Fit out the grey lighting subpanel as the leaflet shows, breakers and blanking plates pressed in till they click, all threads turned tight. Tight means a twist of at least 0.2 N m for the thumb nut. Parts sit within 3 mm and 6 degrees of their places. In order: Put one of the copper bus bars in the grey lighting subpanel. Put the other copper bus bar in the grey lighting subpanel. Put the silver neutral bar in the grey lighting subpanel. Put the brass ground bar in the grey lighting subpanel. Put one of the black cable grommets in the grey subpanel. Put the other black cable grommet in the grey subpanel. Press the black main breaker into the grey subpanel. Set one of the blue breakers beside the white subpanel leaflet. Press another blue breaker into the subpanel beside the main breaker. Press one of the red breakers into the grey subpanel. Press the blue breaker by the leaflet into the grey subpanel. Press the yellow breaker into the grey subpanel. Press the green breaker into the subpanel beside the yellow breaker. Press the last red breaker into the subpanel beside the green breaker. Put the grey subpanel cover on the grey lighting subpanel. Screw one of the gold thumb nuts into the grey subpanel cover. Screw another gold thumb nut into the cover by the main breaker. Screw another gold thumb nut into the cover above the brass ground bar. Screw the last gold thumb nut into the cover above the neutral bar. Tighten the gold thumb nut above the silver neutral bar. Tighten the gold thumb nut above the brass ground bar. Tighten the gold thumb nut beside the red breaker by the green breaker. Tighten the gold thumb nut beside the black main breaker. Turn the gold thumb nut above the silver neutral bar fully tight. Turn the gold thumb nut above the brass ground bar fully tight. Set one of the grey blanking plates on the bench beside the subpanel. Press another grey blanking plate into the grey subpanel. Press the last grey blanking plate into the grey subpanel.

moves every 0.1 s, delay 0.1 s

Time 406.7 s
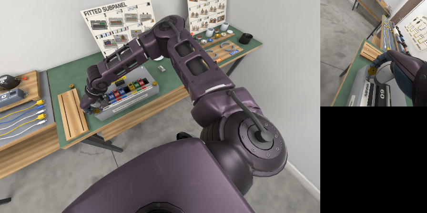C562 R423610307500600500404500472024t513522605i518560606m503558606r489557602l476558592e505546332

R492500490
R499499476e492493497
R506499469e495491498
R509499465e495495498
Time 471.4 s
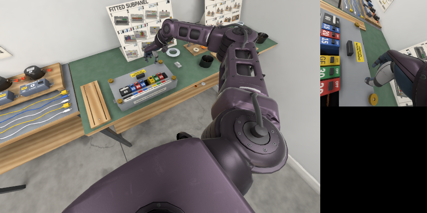C562 R485603379499600500403499526021t513516604i512562605m506537562r492534555l482533550e556551331

hold
hold
hold
hold
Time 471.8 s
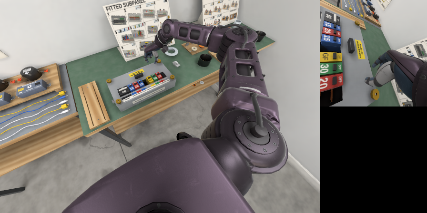C562 R485604379500600500403500526021t513516604i512562605m506537562r492534555l482533550e556551329

hold
hold
R512503511500492500500
R523506522500485499500
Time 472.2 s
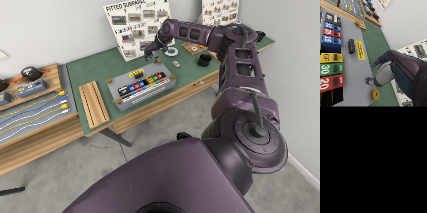C562 R485604379500600500403500525021t513516604i512562605m506537562r492534555l482533550e555551330

R528508526500482500500
R523506523500484500500
R514503513501490500500
hold
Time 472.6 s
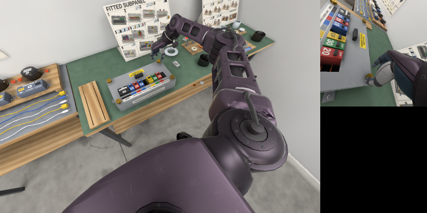C562 R495606389499600499400499503021t513516604i512562605m506537562r492534555l482533550e547555332

hold
hold
hold
R499505500
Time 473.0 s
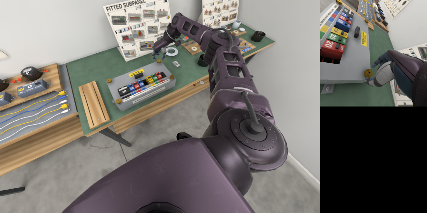C562 R496606389500600500400500501021t513516604i512562605m506537562r492534555l482533550e547555332

R499510500
R500511500
R500508499
hold
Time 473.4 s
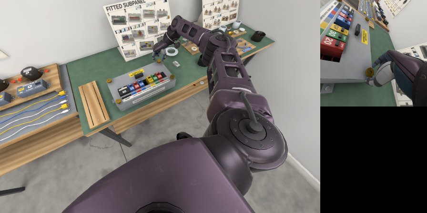C562 R496610390500600500400500501021t513516604i512562605m506537562r492534555l482533550e546557332

hold
hold
Rt500511500i501488500
hold
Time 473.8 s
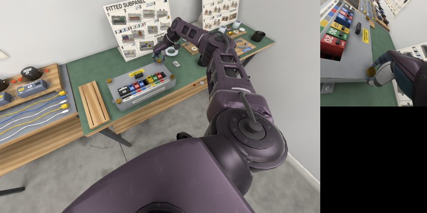C562 R496611390500600500400500501019t513518604i512561605m506537562r492534555l482533550e546558332

Rt500511500i501489500
Rt500507498i501491497l500500499
Rt502521491i503478490m500500498r500500498l500500498
Rt504533483i506467481m500500497
Rt505533483i507467481r500500498l501500498
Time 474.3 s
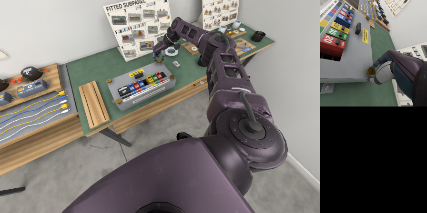C562 R496611390500600500400500501010t512524604i512555605m506537561r492534554l482533549e546558332

Rt505535483i507466481m500500497r500500498l501501498
Rr500500498
Rm500500497r500500498l500500498
Rr500500498l500500498
hold
Rm500500498r499500498l500500498
R500499499500502500500
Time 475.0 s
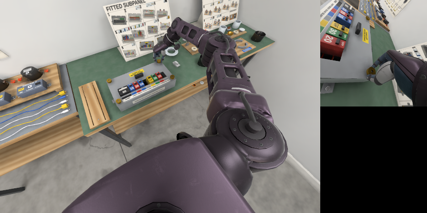C562 R496611390500600500400500501009t512525604i513554605m506537556r492534550l482534545e546558332

R500499499500512500500t506534482m500500498r500500498l500500498
R500499499500524500500
R500499499500530500500e528489492
R500499499500531500500m500501499r500501499l500501499
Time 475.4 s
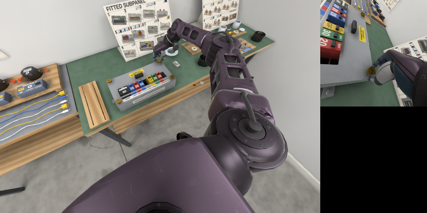C562 R496611390500600500402500522009t511525604i514554605m506537554r492534548l482534543e553556331

R500499499500530500500
R500499499500528500500
R500499500501526500500t511534482r499501499l500501500
R500498500501524500500
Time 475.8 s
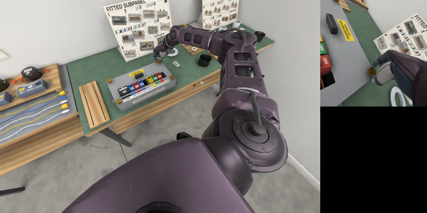C562 R496611390500600499419501558009t506525603i515554605m506538553r492535547l482535543e558552329

R501498500500522500500t515534482
R501499500500521500500
R501499500500520500500e499493501
R501499500501518500500t517535482i505467482
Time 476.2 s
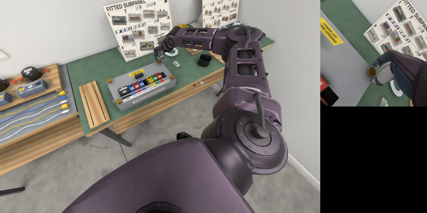C562 R496611390500600500439500579008t505525603i515553605m506538553r491536547l482535543e559549329

R501498500500512499500
R501498500500506499500t519535481
hold
hold
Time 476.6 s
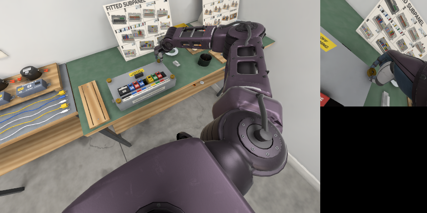C562 R495610390499600500450500587009t505525603i515553605m506538553r491536547l481535543e558547329

R502499500500506499500t520536480
R502499500500511499500
R501498500500513499500
R501499500500514499500
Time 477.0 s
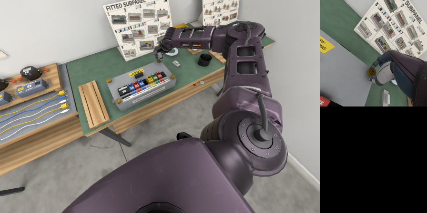C562 R495610390500600500457500590009t506525603i515553605m506538553r491536547l481535543e558547329

R501499500500514500500
R497498497500513500500t517535480i507470484
R495498497500513499500
R490498496500512500500t503530484i506472483
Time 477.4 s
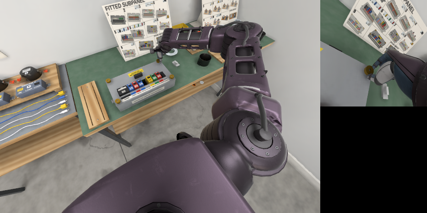C562 R497611390500600500475500597002t515529603i513548604m506538553r491536547l481535543e555548330

R488497497500511500500
R489497497500509501500
R489497496500505501500t508523487i506472483
Rt506513494i506474485
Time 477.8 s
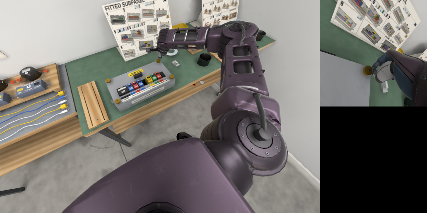C562 R497611390500600500490500600000t510544596i514545603m506538553r491536547l481535543e553548330

Rt506510496i505476487
Rt506508497i505477488
Rt506504499i504481491r500501500
R491496493t505496502i502488495
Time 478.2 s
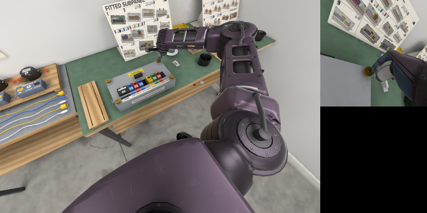C562 R497610390500600500492500600000t508546597i514546604m506538553r491536547l481535543e553548330

R491493493t505492504i501492497
R492489493t505489505i501494498
R492487494t505488506i501496499
R493487494500499500500t506488505i501496499m500499501r500499501l501499501
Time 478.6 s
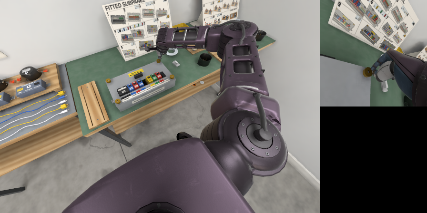C562 R496608390500600500491500600000t507541599i513549605m506538553r491536547l482535543e553547330

R497492496t503491504i500502501m499499506r500498506l501498505
R501496500
Rt500497501i499504501m500499505
Rm500500502
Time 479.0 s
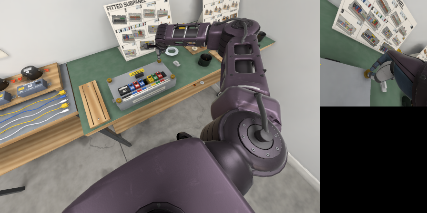C562 R496605390500600500491500600001t513530605i514549606m505537558r491534552l482533547e554546331

Rm500500502r500500502l500500501
Rm500500502l500500501
R499499498500498500500t500494500i499506500m500500502l500500501
R499498498500491500500t500487500i499513500m500500502r500500501l500500501
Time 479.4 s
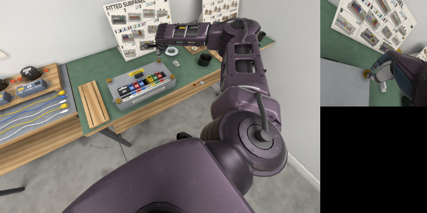C562 R496605390500600500490500600002t513529604i513550605m505537561r491534554l482533548e554546331

R500498499500483500500l500500501e509497496
R500497499500476500500i500508500
R500497499500471500500r500499501
R500497498500469500500
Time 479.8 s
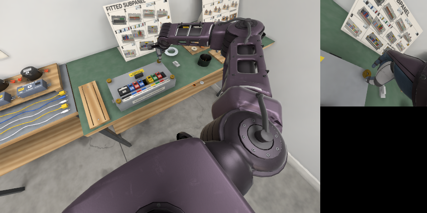C562 R496605390500600500465500594020t513517604i513562605m505537562r491534555l482533549e558546329

R500497499501468500500l501500501
R500496499501468500500
R499496499500468500500
R499497499500468500500
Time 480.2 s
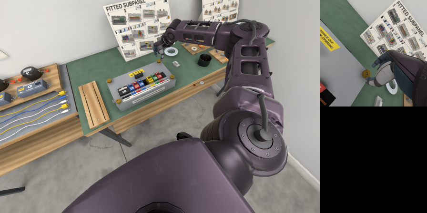C562 R496604390500600500429500570021t512516604i513562605m505537562r491533556l482533550e559548329

R499497498500468500500
R500497498500468500500
R500497498500468500500
R499498498500469500500
